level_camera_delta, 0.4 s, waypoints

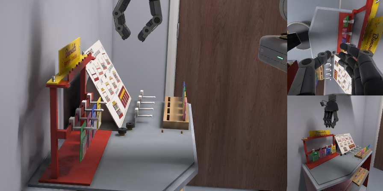R -20 164 1281, -15 99 1, -99 -15 8, 22, tips 0 -24 177, 30 23 179, 0 22 179, -30 22 179. Base. Camera 564, 1 27 96, 100 -4 0

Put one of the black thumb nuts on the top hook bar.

R500500500500500500630t500434501i500600480m500568500r500599481
